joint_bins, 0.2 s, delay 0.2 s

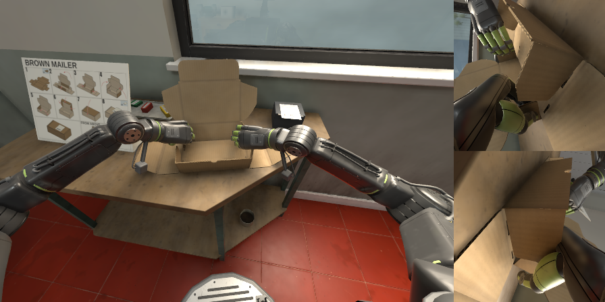R joints 53 49 -54 115 50 -44 -48, 558 -119 40, 85 -2 -53, 1 100 -1, 32, tips 15 23 124, 20 70 125, 5 70 125, -12 71 122, -28 72 109. L joints 68 44 -64 104 69 -51 -47, 570 108 36, 67 3 -74, -3 100 1, 0, tips 16 -38 124, 21 -50 126, 5 -51 124, -12 -51 121, -26 -51 109. Torso joints 229. Base. Head -5 44. Camera 103 -7 422, 72 -7 -69, -9 -100 0

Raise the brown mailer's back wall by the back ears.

128 128 128 128 128 128 128 85 128 128 128 128 128 128 128 128 128 128 128 128 128 128 128 128 128 128 128 127 129 128 1 128 128 128 128 128 128 128 128 128 128 128 128 127 128 128 128 128 128 128 128 128
